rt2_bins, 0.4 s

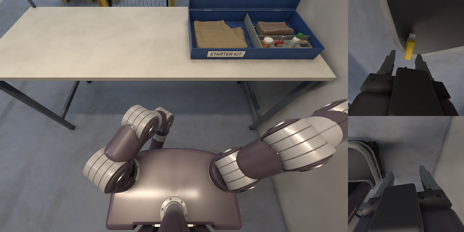R 183 -480 552, 0 1 -100, 17 -99 -1, 71. L 176 112 346, 0 0 -100, -91 42 0, 56. Base. Head 0 62. Camera 5 -2 1349, 47 0 -88, 0 -100 0

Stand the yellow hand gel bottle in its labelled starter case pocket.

0 128 128 128 128 128 128 62 122 127 116 128 128 131 115 128 128 128 128 128
